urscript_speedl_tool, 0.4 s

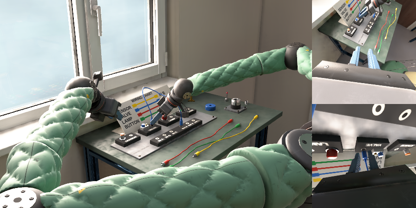R -17 612 1409, -61 77 19, -30 0 -95, 24. L -143 432 1035, 34 64 69, 90 0 -44, 24. Camera 666, -1 35 94, 100 2 0

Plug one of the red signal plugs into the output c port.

speedl(in_tool([-0.061, 0.000, -0.136, -0.02, 0.05, 0.13]), a=5) # right
rq_move(200) # right
speedl(in_tool([0.056, 0.041, 0.089, -0.04, 0.00, 0.02]), a=5) # left
rq_move(200) # left
